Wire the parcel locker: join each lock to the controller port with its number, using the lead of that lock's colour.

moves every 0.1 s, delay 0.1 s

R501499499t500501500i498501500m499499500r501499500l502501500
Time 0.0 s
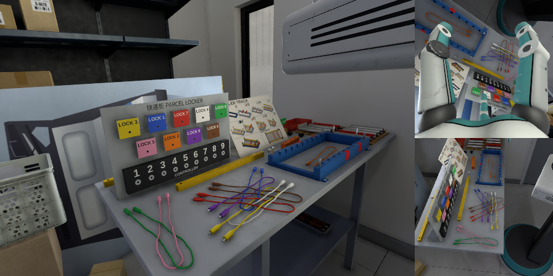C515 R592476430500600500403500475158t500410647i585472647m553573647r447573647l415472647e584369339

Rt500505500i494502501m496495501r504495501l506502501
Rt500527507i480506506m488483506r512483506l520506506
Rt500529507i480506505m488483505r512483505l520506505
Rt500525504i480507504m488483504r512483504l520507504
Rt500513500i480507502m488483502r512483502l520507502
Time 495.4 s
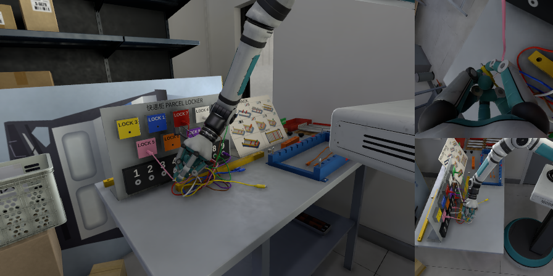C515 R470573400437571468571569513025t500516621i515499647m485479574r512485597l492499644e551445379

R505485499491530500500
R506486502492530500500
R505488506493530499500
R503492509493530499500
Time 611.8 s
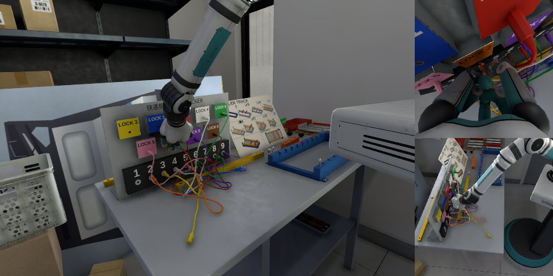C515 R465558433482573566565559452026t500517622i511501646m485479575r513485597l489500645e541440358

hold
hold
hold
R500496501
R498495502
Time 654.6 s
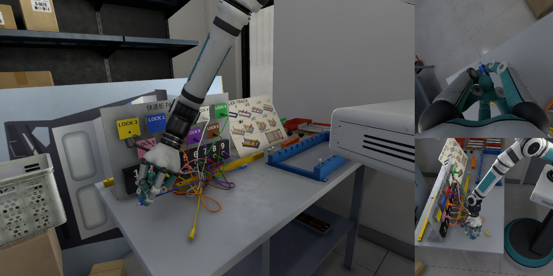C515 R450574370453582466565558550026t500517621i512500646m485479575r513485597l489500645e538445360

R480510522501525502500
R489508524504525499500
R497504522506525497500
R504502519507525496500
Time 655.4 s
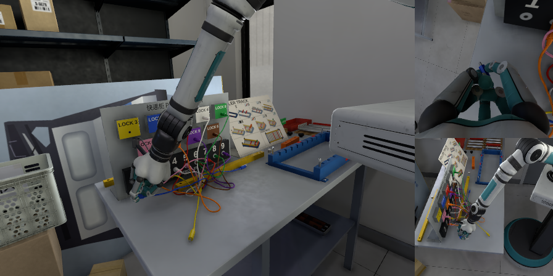C515 R441580387448584516585553496026t500517621i512500646m485479575r513485597l489500645e534447354

R505501513508523498500
R503500513509523499500
R502501513509523500500
R500502514509523501500
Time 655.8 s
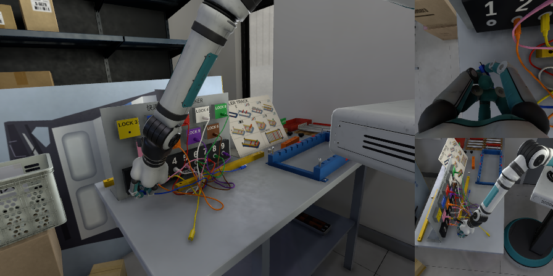C515 R443581394461582542581553473026t500517620i512500646m485479575r513485597l489500645e530451348

R497502516508522502500
R494502517507520502500
R493501517505514502500
R492500515503507502500
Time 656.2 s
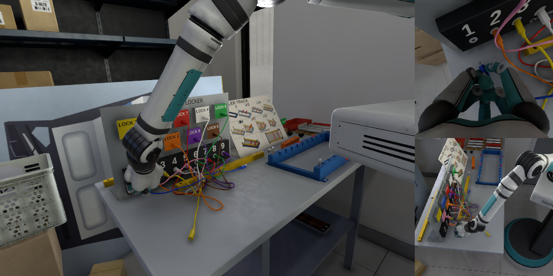C515 R441582402476575562567559454026t500517622i512500646m485479575r513485597l489500645e525461346

R495499510
hold
hold
hold
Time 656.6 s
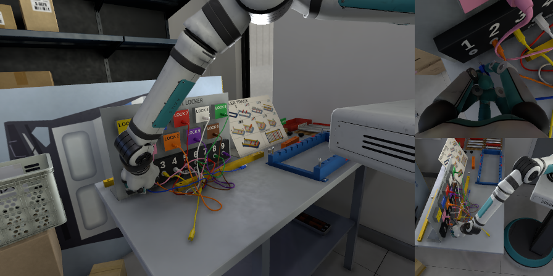C515 R439582406479573565563561452026t500517621i512500646m485479575r513485597l489500645e524466347

R501498499
hold
R501497499
hold
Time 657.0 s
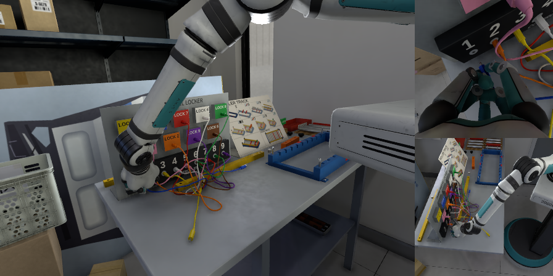C515 R439582406479573565563561452026t500517621i512500646m485479575r513485597l489500645e524465347

hold
hold
hold
hold
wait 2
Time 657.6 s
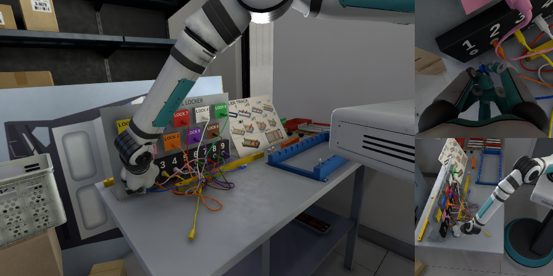C515 R439582406479573565563561452025t500516622i512500646m485479575r513485597l489500645e524465346

hold
hold
hold
hold
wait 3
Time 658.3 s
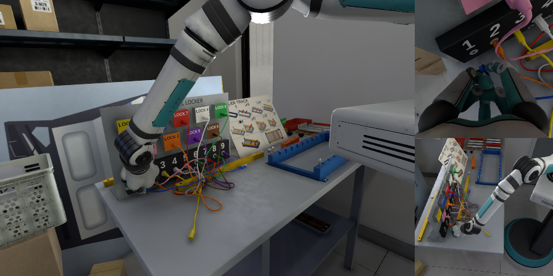C515 R439582406479573565563561452025t500516622i512500646m485479575r513485597l489500645e524465346

R498500504
R495500508
R494500509
R494500509
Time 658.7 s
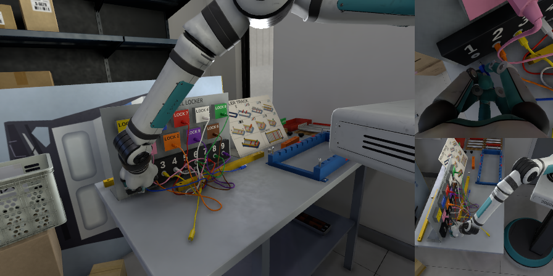C515 R437582408479573565563561452026t500517621i512500646m485479575r513485597l489500645e523467347

R496500507
R497499504
R498498502
R498498502
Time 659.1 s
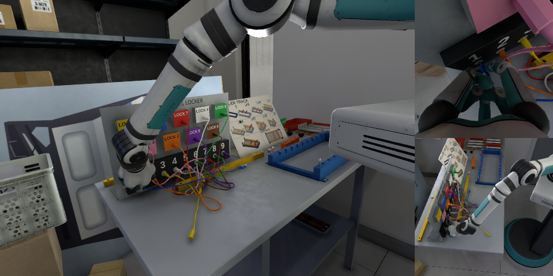C515 R434583411479573565563561452026t500517621i512500646m485479575r513485597l489500645e523471349

hold
hold
hold
R499498500
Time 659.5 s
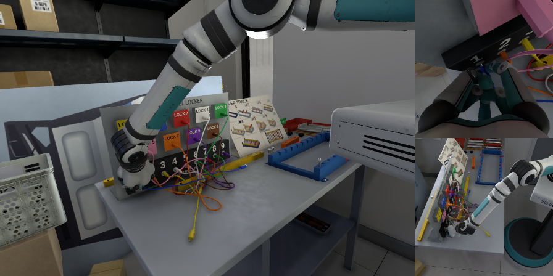C515 R434583412479573565563561452026t500517621i512502646m485479575r513485597l489501645e523471349

R497498500
R497497501
hold
R501497503
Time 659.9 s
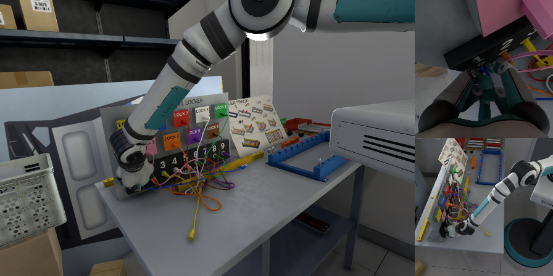C515 R433582412479573565563561452026t500517620i513503645m485479575r513485597l490502644e523472349

R503497504
R503498503
R501499502
R498498502
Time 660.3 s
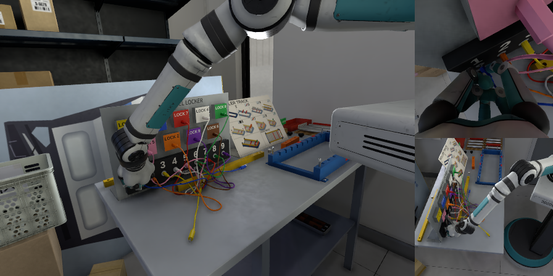C515 R434582412479573565563561452026t500517621i513502645m485479575r513485597l490503644e523471349

R497496502
R497497502
R498501501
hold
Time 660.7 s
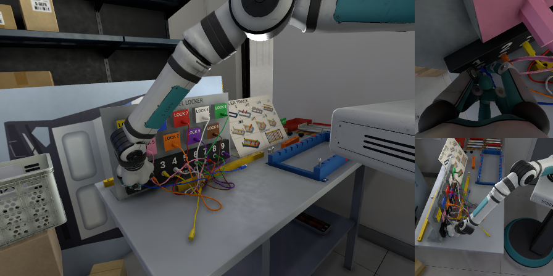C515 R433582413479573565563561452026t500517620i513504645m485479575r513485597l490504643e523472350

hold
R499498502
R499497502
R500497501
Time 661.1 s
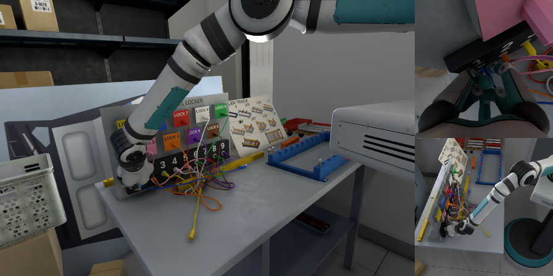C515 R433582413479573565563561452025t500516622i513504645m485479574r513485597l490504643e523473349

hold
hold
R498497502
R497496502
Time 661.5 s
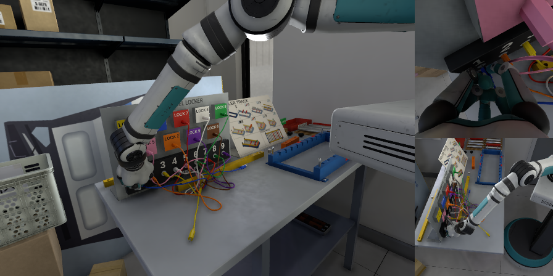C515 R433582413479573565563561452026t500517621i513504645m485479575r513485597l490504643e523472349

hold
R498498502
R498500502
R498502501
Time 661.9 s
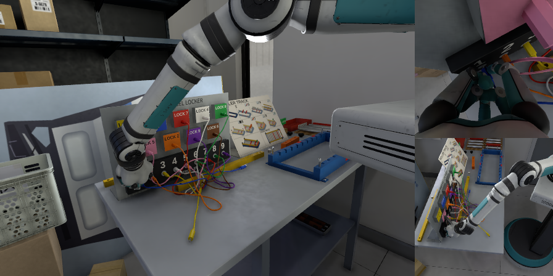C515 R432582413479573565563561452026t500517621i514506645m485479575r513485597l491505643e523473349

hold
hold
R499498502t500511483m501503515
R499497502t500511482
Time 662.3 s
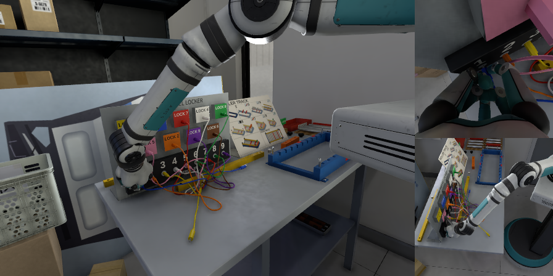C515 R432583413479573565563561452026t500517621i514506645m485479575r513485597l491504643e522474349

Rt500511481
Rt500511480
hold
Rt500511483
Ri501497499l496498500
Ri508497500l492497500
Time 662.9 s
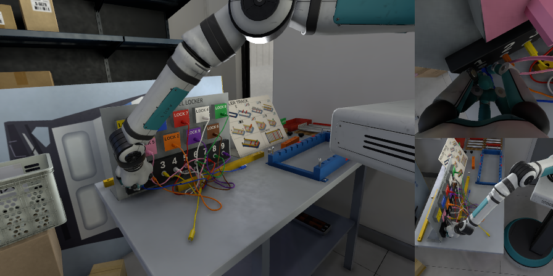C515 R432583413479573565563561452026t500517621i514506645m485479575r513485597l491505643e523473349

Ri508497500
Rt500511481i508498500l492498500
R502498499t500511480i502496501l495496502
Ri497495501l499495503
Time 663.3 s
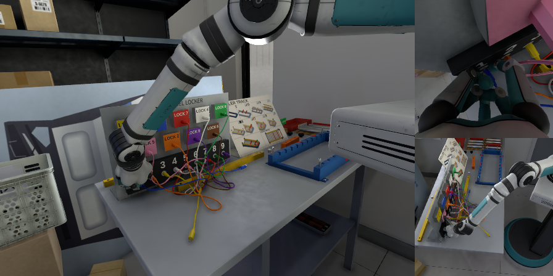C515 R431582414479573565563561452025t500517622i521503645m485479575r513485597l484502643e523474350

Rt500511483i495494502l503495503
Ri492493501l506495501
Ri488491500l508493501
Ri488490499l508491500
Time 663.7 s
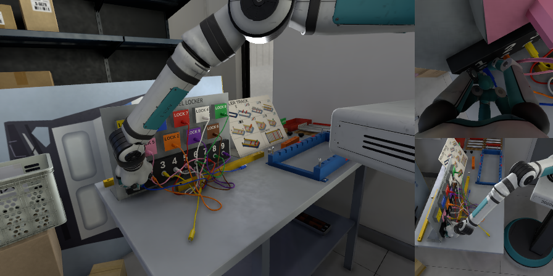C515 R432582413479573565563561452025t500517621i518499646m485479575r513486597l484498645e523473350

Rt500511481i491489499l504490501
Rt500511480i494488499l499491502
Ri498488498l493492503
R498498501
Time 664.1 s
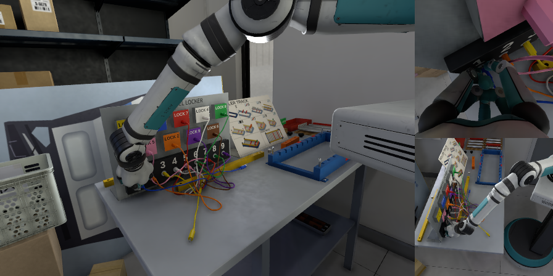C515 R433583413479573565563561451026t500517620i512496647m485479575r513485597l489495646e523473349

R502499498
R506500493
R509502490t500511482i506507502l496505500
R511502488t500511481i508512502l498509499
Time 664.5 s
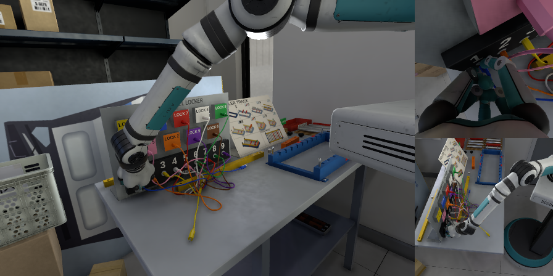C515 R434583411479573565563561452025t500517621i511486645m485479574r513485597l484489648e523472349

R512502488t500511480i508512502l500507499
R510501491i504508500l501501499
R506500496t500511483i499500500l501498500
Ri497496499l501498500
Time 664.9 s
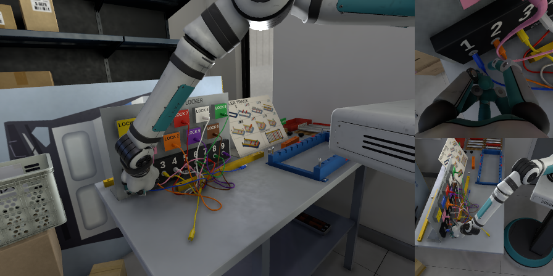C515 R438584407479573565563561452025t500517621i519501647m485479575r513485597l484496646e523468347

R501499499
Ri498497500
R502499499t500511481i499498500
R503499499t500511480
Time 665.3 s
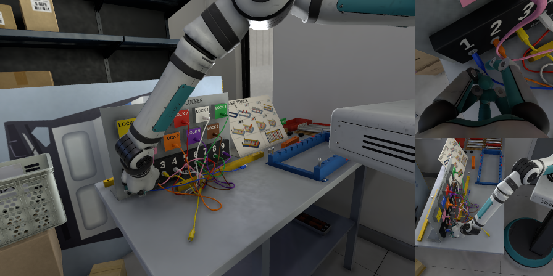C515 R438585407479573565563561452025t500517622i516496647m485479575r513485597l484495647e523468347

R503499498
Rt500511483
hold
R501499499
hold
Rt500511481
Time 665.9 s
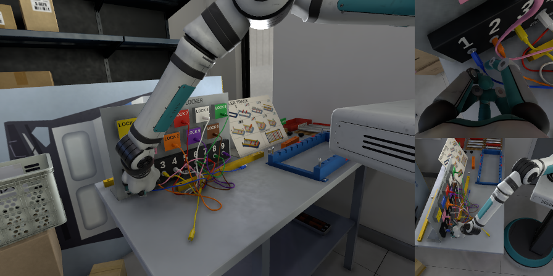C515 R439585406479573565563561452025t500517622i516495646m485479575r513486597l484495647e523468347

Rt500511480i496501500l503501500
Ri492503499l508502499
Rt500511483i492503499l508502499
Ri493502498l508502498
Ri491503497
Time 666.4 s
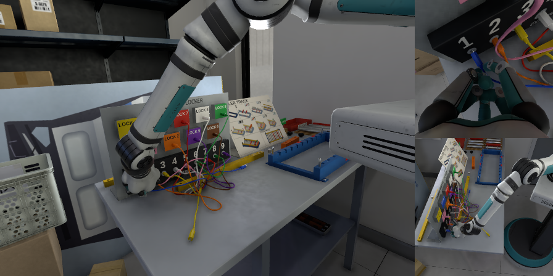C515 R439585407479573565563561452025t500517621i510497647m485479575r513486597l490497646e523468347

Ri490503497l506502498
Rt500511481l509503497
Rt500511480i487503494l511502496
Ri486502491l514502493
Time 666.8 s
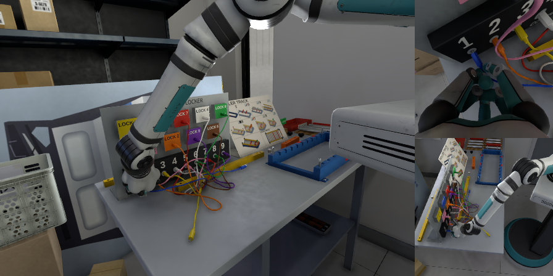C515 R439585407479573565563561452025t500517621i508499648m485479575r513486597l491499648e523468347

Rt500511483i488500492l516501490
Ri490498494l516500490
hold
hold
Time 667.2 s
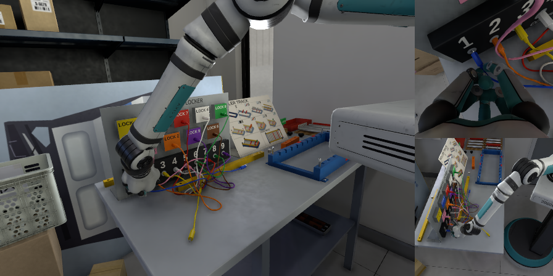C515 R439585406479573565563561452025t500517622i509498648m485479575r513486597l492498647e523468347

R499496501
R497494503
R496493505
R495492506
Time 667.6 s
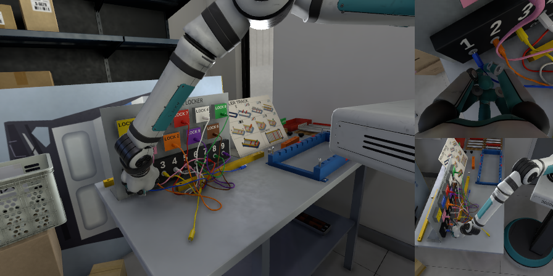C515 R438584407479573565563561452025t500517621i509500647m485479575r513486597l492500647e523468347

R494493508
R493494509
R492495510i494492498l502492500
R491495510t500511481i492489497l503487500
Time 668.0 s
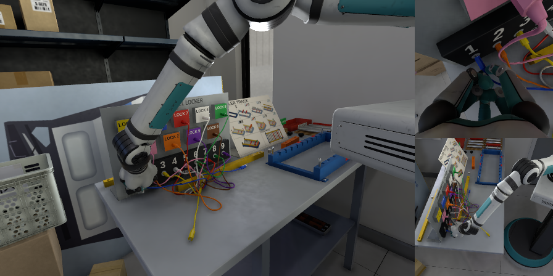C515 R436582409479573565563561452025t500517622i511504647m485479575r513486597l493505645e523469348

R492495510t500511480i489490495l501486501
R493495510i487490494
Rt500511483i486491494
R494495508i485491495l503487502
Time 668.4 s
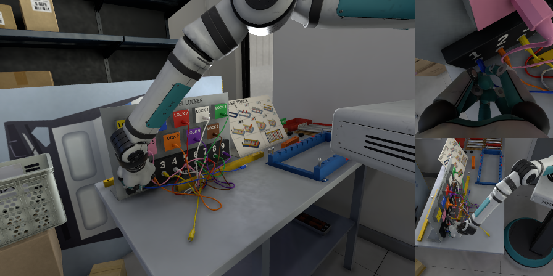C515 R435582410480574565563560451025t500517621i509506644m485479575r513486597l491506644e523470348

hold
hold
R493496509
R492496510502499502500
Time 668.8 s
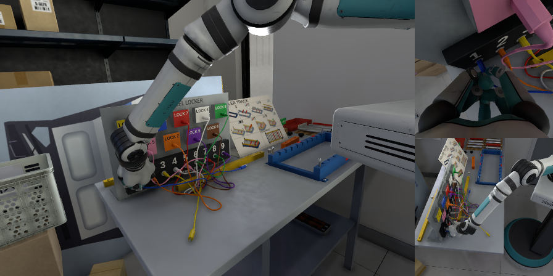C515 R435582410480574565563560451025t500517623i508507645m485479575r513486597l490507645e523470349

R496498505
R501500500501500501500
R503501497
R504501496
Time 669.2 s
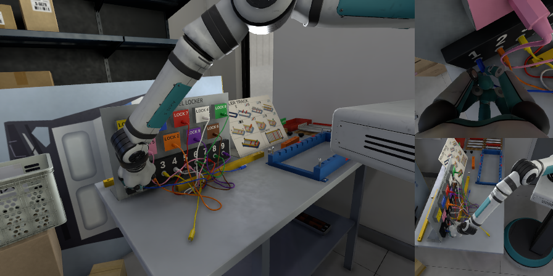C515 R435582410480573565563561452025t500517622i508504646m485479575r513486597l490504646e523470348

R505502495
R506503495t500511481i497497498l507497497
R504502496t500511479i497500496l512500494
Rt500511480i497503496l515504491
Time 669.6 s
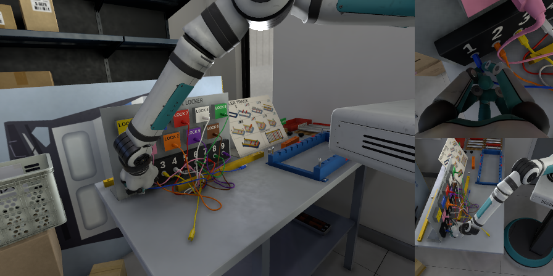C515 R437583408479573565563561452025t500517621i509495648m485479575r513486597l490494648e523468347

Rt500511483i493507494
R503499499i487510491l513505492
Rt500508489i493507494l499498498
Rt500511482i496503496l493495501
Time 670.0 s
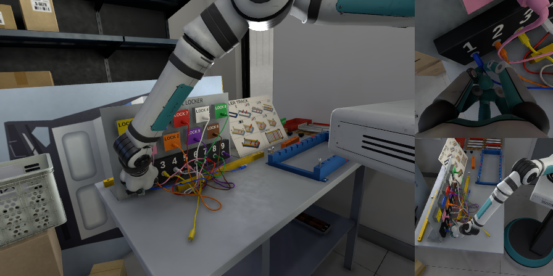C515 R437584408479573565563561452025t500517622i511498647m485479575r513486597l493495646e523468347

Rt500511481i499498498l493495501
Rt500512479i504491501l492496500
Ri505492503l496500500
Rt500511483i505494504l500502500
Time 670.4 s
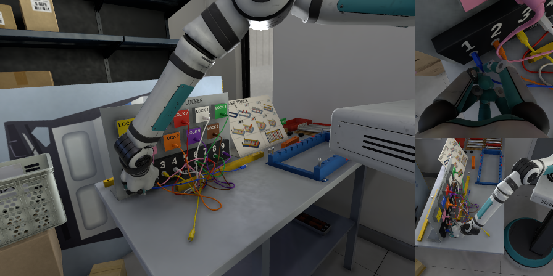C515 R438584407479573565563561452025t500517621i511495645m485479575r513486597l485490647e523468347

Ri503500502l502503500
Ri502502500l501503500
Ri501503499l500503500
Rt500511481
Rt500511480
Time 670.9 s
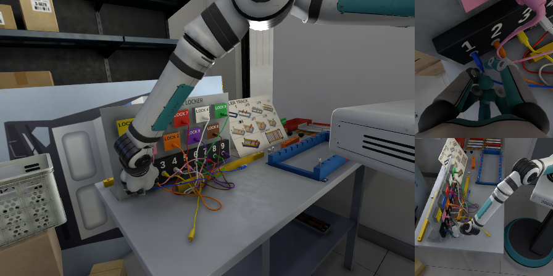C515 R438584407479573565563561452025t500517621i515495647m485479575r513486597l485494647e523468347

Rl500501500
Rt500511483
R502497498
R507489489
R513480479500499500500
R519475473501495497500t500511481
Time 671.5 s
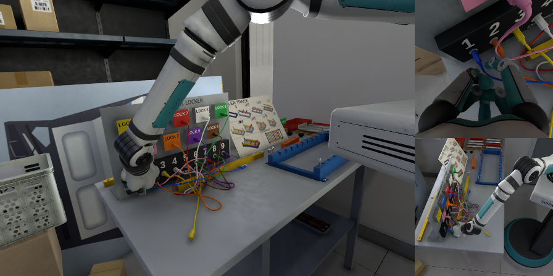C515 R439581404479573565563561452025t500517622i515495647m485479575r513486597l485495647e524465346

R523474472502490494500t500511480
R524476475504482490500
R525478477506476487500t500511483
R525480480506474486500
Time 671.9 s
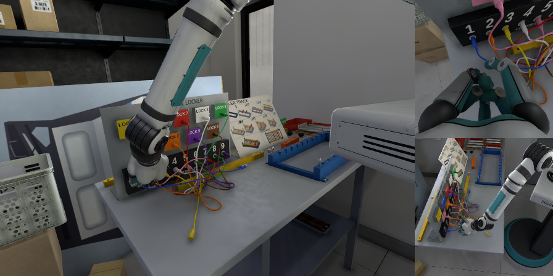C515 R451569392472572564581554475025t500517621i515495647m485479575r512486597l485495647e531444340

R525482483506474485500
R527484486506473485500
R528485489506473486500t500511481
R529486493506474486500t500511480
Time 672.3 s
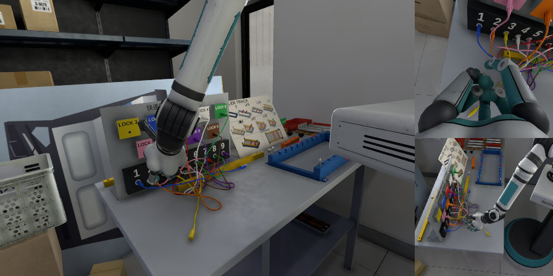C515 R460563386463573558592537512025t500517623i515495647m485479575r513486597l485495647e538434338

R530488495506474486500
R530489497507473487500t500511483
R530490499507473487500
R529491500507473486500
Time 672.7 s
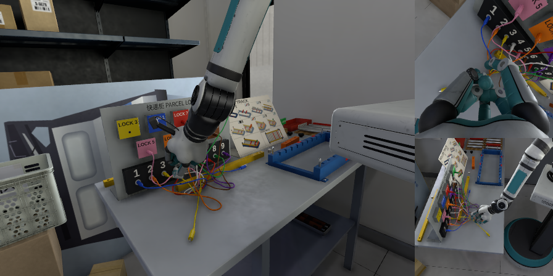C515 R473558385456575549584515552025t500517621i515495647m485479575r512486597l485495647e549424340

R529491501507473486500
R529492503507474487500t500511481
R529493504507474487500t500511480
R528494504508473487500
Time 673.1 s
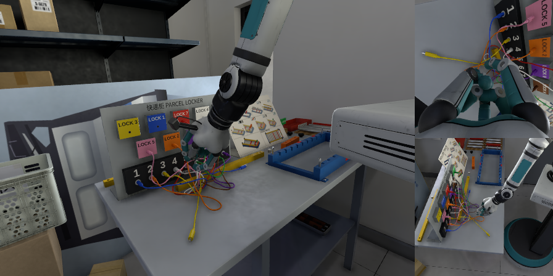C515 R487554386453579538552490585025t500517621i515495647m485479575r512486597l485495647e562415343

R528494505509473487500t500511483
R527495506509474487500
R526496507509474487500
R526497508509474486500
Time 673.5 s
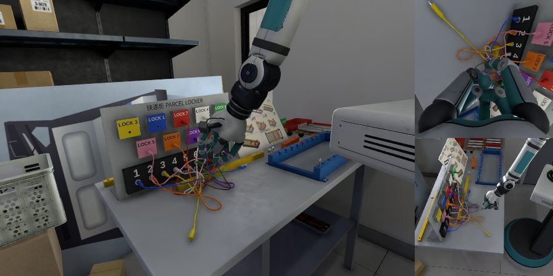C515 R497553388454583532516472595025t500517622i515495647m485479575r513486597l485495647e569412345

R525498509509474486500t500511481
R524499511509474486500t500511480
R523500512509474486500
R522501513509475486500t500511483
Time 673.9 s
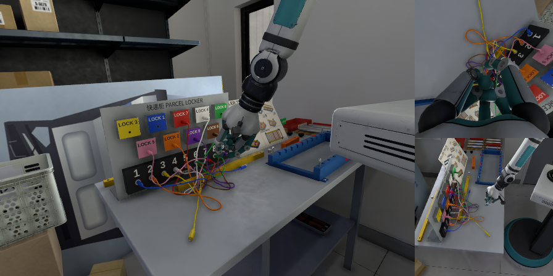C515 R508552393460588527471460587025t500517621i515495647m485479575r512486597l485495647e575409346

R522501514509475486500
R520502515509475485500
R518502515509476485500
R517503516508476485500t500511481
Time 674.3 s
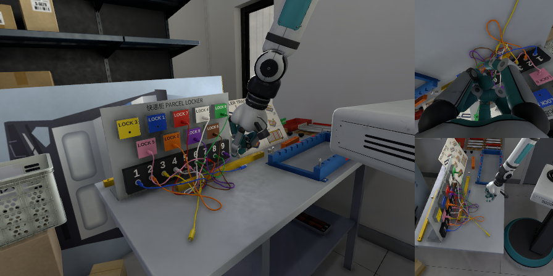C515 R516554399469591526432460561025t500517622i515495647m485479575r513486597l485495647e577409348

R516504516508476485500t500511480
R515504516508477486500
R514505516508477485500t500511483
R513506516508476484500
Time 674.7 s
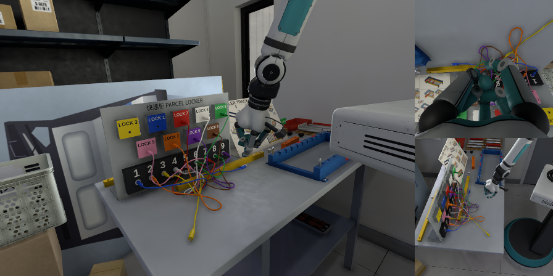C515 R523557406480594529408472527025t500517621i515495647m485479575r512486597l485495647e576411352

R512506517507477485500
R513507517507477485500
R513507518507476484500t500511481
R512509518507477483500t500511480
